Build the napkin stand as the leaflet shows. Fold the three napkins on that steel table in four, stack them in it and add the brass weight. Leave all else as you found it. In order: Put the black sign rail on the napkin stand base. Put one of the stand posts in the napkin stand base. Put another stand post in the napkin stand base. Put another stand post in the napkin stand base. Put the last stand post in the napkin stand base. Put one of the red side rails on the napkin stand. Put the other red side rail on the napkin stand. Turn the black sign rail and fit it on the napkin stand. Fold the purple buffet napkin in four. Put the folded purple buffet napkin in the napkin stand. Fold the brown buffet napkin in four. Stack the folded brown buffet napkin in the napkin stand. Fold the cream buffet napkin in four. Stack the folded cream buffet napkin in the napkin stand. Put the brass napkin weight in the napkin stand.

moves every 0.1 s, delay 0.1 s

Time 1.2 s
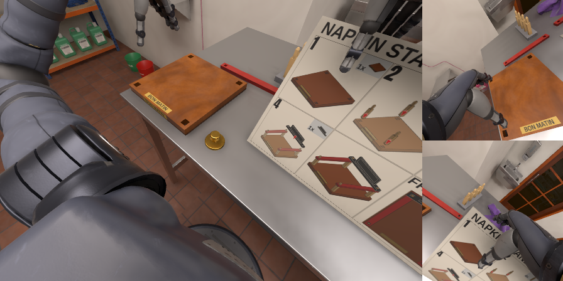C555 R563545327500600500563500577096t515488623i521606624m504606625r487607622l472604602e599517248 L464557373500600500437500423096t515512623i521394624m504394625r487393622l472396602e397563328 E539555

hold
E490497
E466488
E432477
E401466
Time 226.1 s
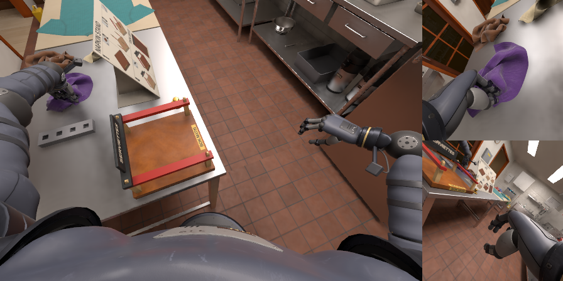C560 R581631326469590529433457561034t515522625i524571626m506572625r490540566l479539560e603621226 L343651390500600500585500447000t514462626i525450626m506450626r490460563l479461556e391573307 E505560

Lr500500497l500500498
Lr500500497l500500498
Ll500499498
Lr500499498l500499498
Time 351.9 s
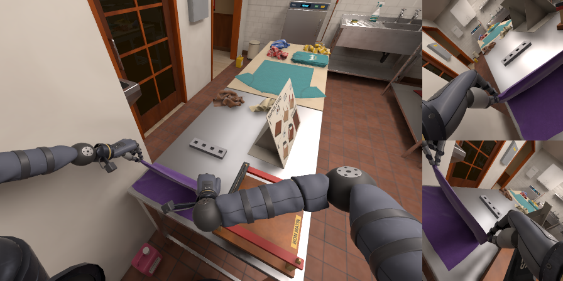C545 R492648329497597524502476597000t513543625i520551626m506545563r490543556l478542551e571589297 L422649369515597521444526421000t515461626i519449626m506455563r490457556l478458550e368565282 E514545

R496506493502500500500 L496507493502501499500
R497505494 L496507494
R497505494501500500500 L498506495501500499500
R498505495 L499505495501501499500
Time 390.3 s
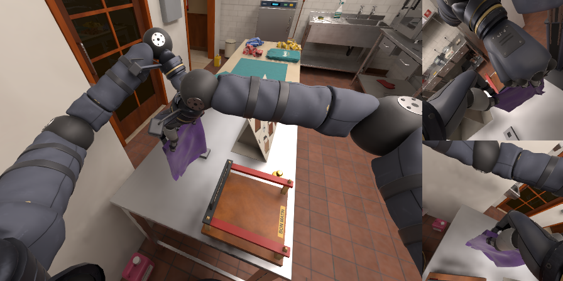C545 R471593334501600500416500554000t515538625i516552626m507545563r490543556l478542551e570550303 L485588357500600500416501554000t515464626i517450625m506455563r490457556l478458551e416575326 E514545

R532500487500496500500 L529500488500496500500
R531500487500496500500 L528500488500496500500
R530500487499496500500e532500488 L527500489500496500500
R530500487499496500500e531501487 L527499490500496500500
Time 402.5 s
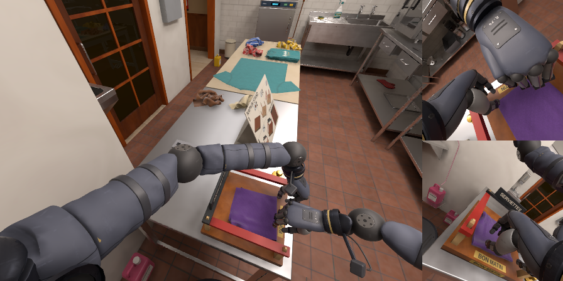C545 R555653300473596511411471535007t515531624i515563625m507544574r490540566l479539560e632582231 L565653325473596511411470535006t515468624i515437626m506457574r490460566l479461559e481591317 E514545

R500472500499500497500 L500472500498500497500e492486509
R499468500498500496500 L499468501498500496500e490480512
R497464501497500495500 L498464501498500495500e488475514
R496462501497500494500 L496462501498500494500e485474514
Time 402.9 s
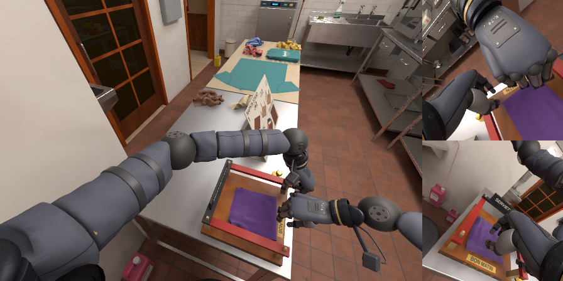C545 R555640300478597509410476536007t515531624i515563625m507544574r490540566l479539560e634575230 L565640325478597509410476536006t515468624i515437626m506457574r490460566l479461559e477584322 E514545

R496463501498500494500 L496463501497500494500
R497469501498500495500 L497470501498500495500
R498478501498500496500 L498478501498500496500
R500489501 L499489501
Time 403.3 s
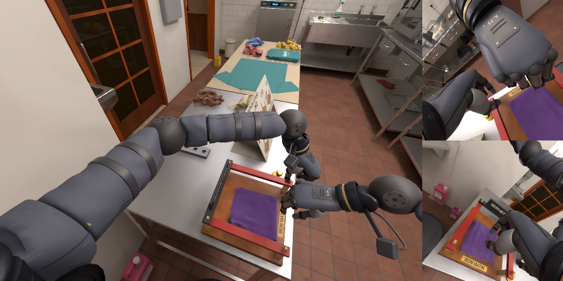C545 R554625300486599506408485536007t515531624i515563625m507544574r490540566l479539560e635570232 L564625325486599506408485536006t515468624i515437626m506457574r490460566l479461559e472576327 E514545

R500497500 L500497501
hold
hold
hold
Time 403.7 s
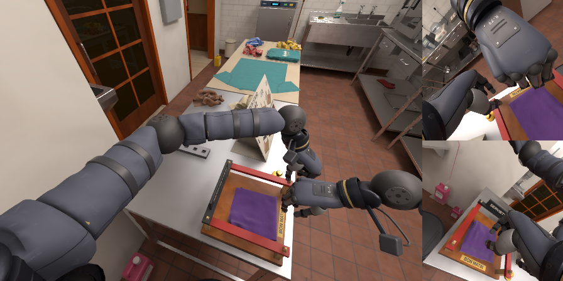C545 R554624300487599505408486536007t515531624i515563625m507544574r490540566l479539560e634569233 L564623325487599505408486536006t515468624i515437626m506457574r490460566l479461559e470575327 E514545

hold
hold
R501494502500502500500t500494500i500506500 L495493501500497499500t500509500i500492500
R502487504500504500500 L488485503500493497500t500510500i500491500
R503480506500506500500 L481477505499489495500t500508500
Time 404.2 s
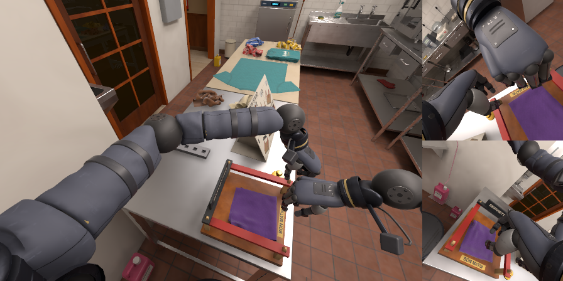C545 R554622301487599505409486538011t515529624i515566625m507544574r490540566l479539560e634569232 L562622326488599505407487533012t515473624i515434626m506457574r490460566l479461559e469575328 E514545

R504476507500508500500 L476472506498486493500
R506475510500509500500t500499500 L472472507498485493500e459491508
R508478512500510500500 L471475507499485493500e458489506
R508484512500512500500 L467481509500486495500e456492503
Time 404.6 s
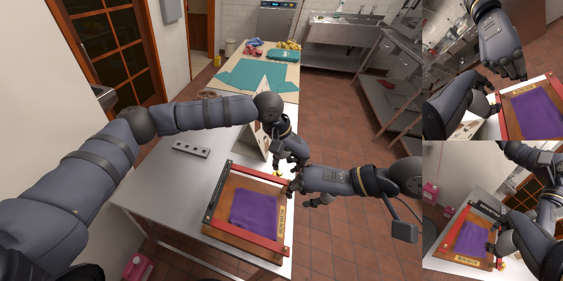C545 R557612305488599507414486549016t515526624i515569625m507544574r490540566l479539560e635566231 L552610328498600501401497513020t515478624i515429626m506457574r490460566l479461559e454572332 E514545

R507488511501514500500 L462486510500486497500
R506491510501514500500 L458491511500486497500
R506493510501514501500 L457495511501486497500
R507494511501514501500 L457497511501487498500
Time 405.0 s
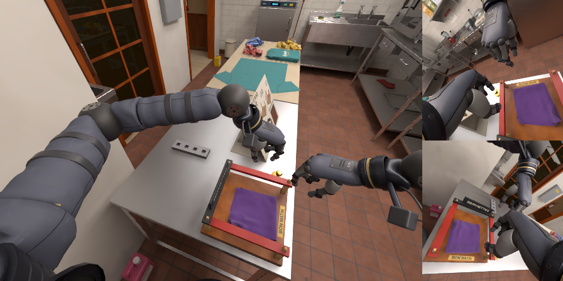C545 R560607309489599510426485565016t515525624i515569625m507544574r490540566l479539560e635564230 L536605333504600502400504492020t515478624i515428626m506457574r490460566l479461559e434570332 E514545

R508495512500514500500 L457497512501487498500
R508495513500514500500 L458497512501487498500
R507495513501515500500 L458497512500487498500
R507495512501515500500 L457497511500486498500e460494481
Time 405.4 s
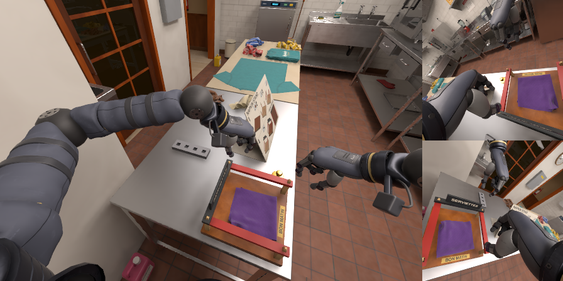C545 R563605315491599512441484580016t515525624i515569625m507544574r490540566l479539560e635563230 L517603338507600505404508472020t515478624i515428626m506457574r490460566l479461559e414570327 E514545

R507495512501514500500e499496506 L457496511501486498500
R507495512501514500500 L457496511501487498500
R507496512500514500500 L458497512501487498500
R507496512500514500500 L458497512501486498500
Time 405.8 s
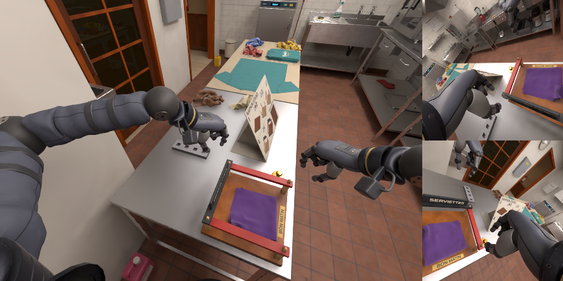C545 R567603320493599515460483590016t515525624i515569625m507544574r490540566l479539560e635562232 L499602344509599507412512453020t515478624i515428626m506457574r490460566l479461559e396569317 E514545

R508495513501515500500 L458497512501486498500
R508495513501515500500 L457497512501487497500
R507495512500514500500 L459497511501488497500
R506496509500511500500 L466497508501490498500
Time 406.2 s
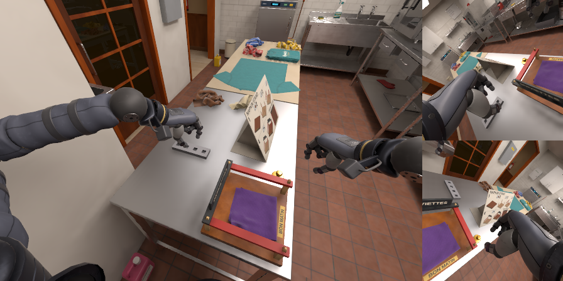C545 R570601326497599517481483597016t515525624i515569625m507544574r490540566l479539560e634563237 L480601349512599511424516437020t515478624i515428626m506457574r490460566l479461559e382567304 E514545

R504497507501508500500 L476498506500492499500
R503499504 L488499503
R501500501500501500500 L497500501
hold
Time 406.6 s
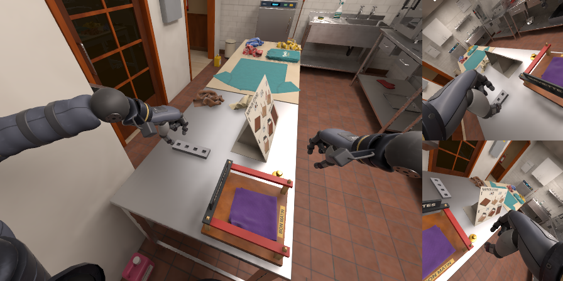C545 R572600329498598518490482598016t515525624i515569625m507544574r490540566l479539560e634563240 L472600351512598512431518430020t515478624i515428626m506457574r490460566l479461559e376565296 E514545

hold
L500500500
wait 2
R500501499
hold
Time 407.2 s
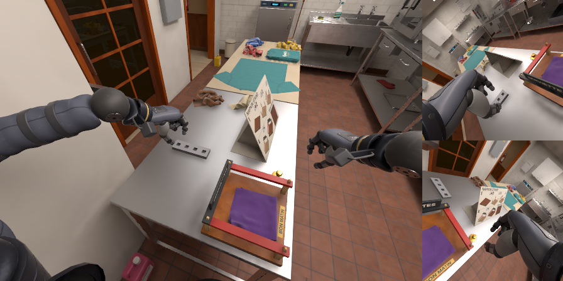C545 R572600328498598518490482598016t515525624i515569625m507544574r490540566l479539560e634563240 L472600351512598512431517430020t515478624i515428626m506457574r490460566l479461559e376565296 E514545

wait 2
B500500499
B500500495
B500500489
B500500482
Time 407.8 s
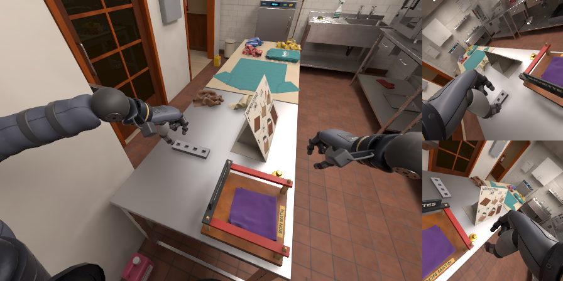C545 R572600328498598518490482598016t515525624i515569625m507544574r490540566l479539560e634563240 L472600351512598512431517430020t515478624i515428626m506457574r490460566l479461559e376565296 E514545

B500500476
L501500500 B500500470
L501500500 B500500464
L501500500 B500500459
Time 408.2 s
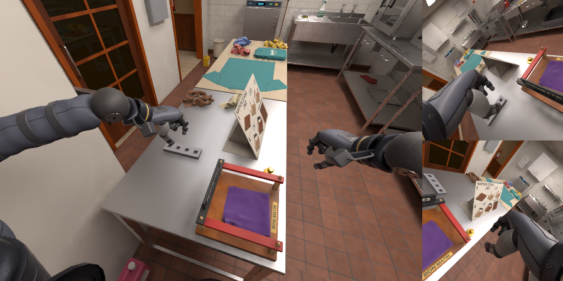C545 R572600328498598518490482598016t515525624i515569625m507544574r490540566l479539560e634563240 L472600351512598512431517430020t515478624i515428626m506457574r490460566l479461559e376565296 E514545

R501500499 B500500455
B500500450
B500500445
B500500440
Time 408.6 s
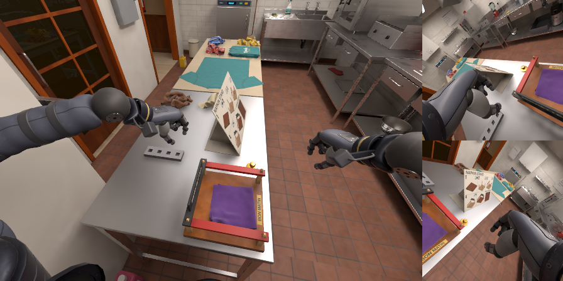C545 R572600328498598518490482598016t515525624i515569625m507544574r490540566l479539560e634563240 L472600351512598512431517430020t515478624i515428626m506457574r490460566l479461559e376565296 E514545

B500500436
L501500500 B500500432
B500500429
B500500425
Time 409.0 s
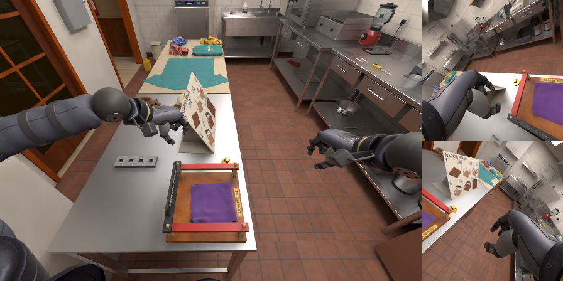C545 R572600328498598518490482598016t515525624i515569625m507544574r490540566l479539560e634563240 L472600351512598512431517430020t515478624i515428626m506457574r490460566l479461559e376565297 E514545

R501500499500501500500 B500500423
B500500420
L500499499 B500500418
R500499500 B500500416
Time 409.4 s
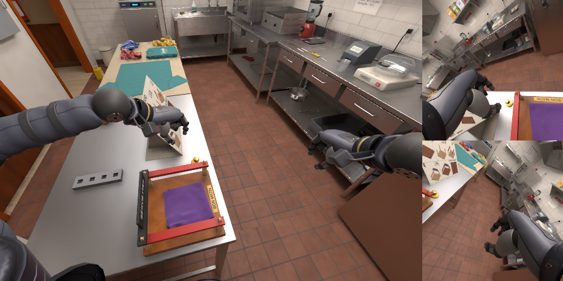C545 R572600328498598518491482598016t515525624i515569625m507544574r490540566l479539560e634563239 L472600352512598512431517430020t515478624i515428626m506457574r490460566l479461559e376565297 E514545

B500500416
B500500415
B500500414
B500500414
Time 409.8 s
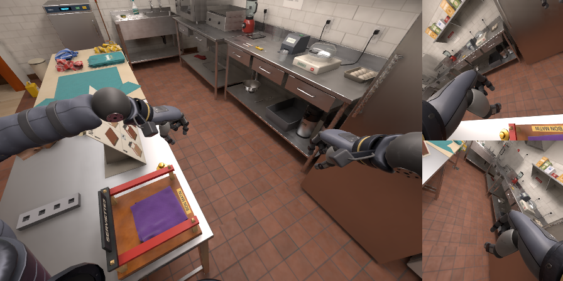C545 R572600328498598518491482598016t515525624i515569625m507544574r490540566l479539560e634563240 L472600351512599512431517430020t515478624i515428626m506457574r490460566l479461559e376565297 E514545

B500500414
B500500415
B500500417
B500500419
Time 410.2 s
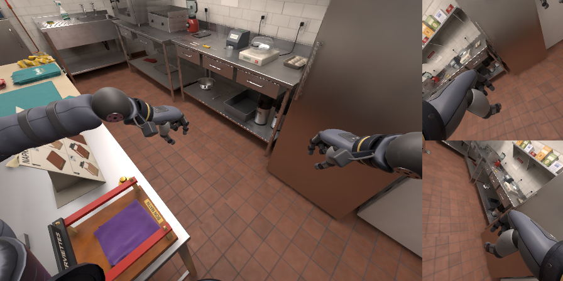C545 R572600328498598518491482598016t515525624i515569625m507544574r490540566l479539560e634563240 L472600351512599512431517430020t515478624i515428626m506457574r490460566l479461559e376565297 E514545

B500500421
B500500424
B500500427
B500500430
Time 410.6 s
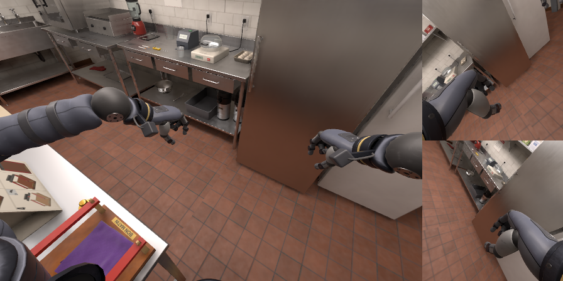C545 R572600328498598518491482598016t515525624i515569625m507544574r490540566l479539560e634563240 L472600351512599512431517430020t515478624i515428626m506457574r490460566l479461559e376565297 E514545

B500500433
B500500438
B500500442
R499500500 B500500447
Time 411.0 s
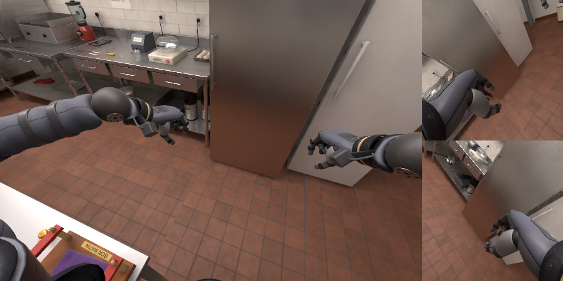C545 R572600328498598518491482598016t515525624i515569625m507544574r490540566l479539560e634563240 L472600351512599512431517430020t515478624i515428626m506457574r490460566l479461559e376565297 E514545

B500500452
B500500457
L499500500 B500500462
B500500467
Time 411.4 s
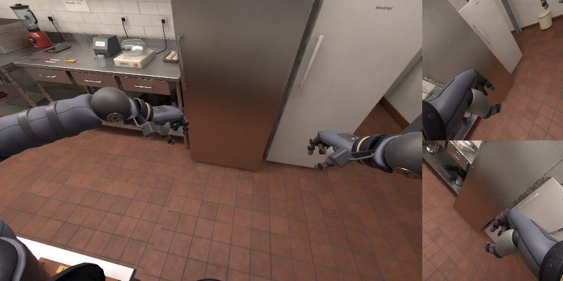C545 R572600328498598518491482598016t515525624i515569625m507544574r490540566l479539560e634563238 L472600351512599512431517430020t515478624i515428626m506457574r490460566l479461559e377565299 E514545

R499500500 B500500473
B500500479
L499500500 B500500485
R499500501500499500500 L498500500 B500500491
